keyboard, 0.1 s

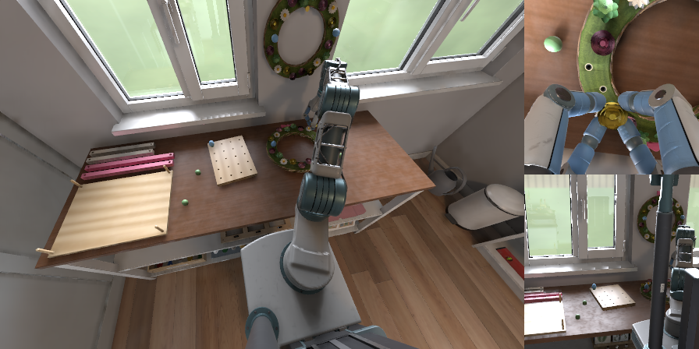R 272 598 733, -1 100 0, -92 -1 39, 26, tips 0 -22 157, 24 0 157, 0 23 157, -21 0 158. Base. Camera 1490, 0 82 57, 100 0 0

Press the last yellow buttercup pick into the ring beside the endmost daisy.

> d4 f3 w1 x15
